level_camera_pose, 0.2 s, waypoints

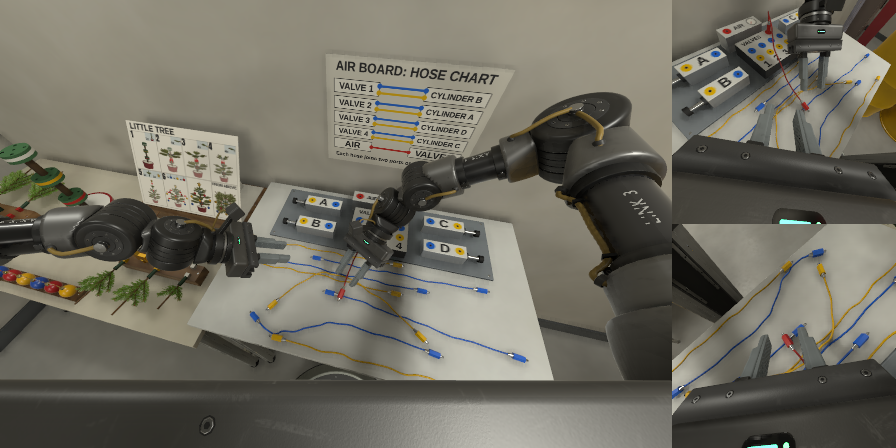R 29 556 259, -52 70 -49, -68 0 73, 38. L -124 472 279, 75 60 27, 34 0 -94, 28. Base. Head 0 53. Camera 651, 0 80 61, 100 0 0
R507639315448570451432500573038 L469618320575560527534500406028 B500500500 E500500

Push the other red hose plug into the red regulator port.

R506644314456576453427500568033 B501500500
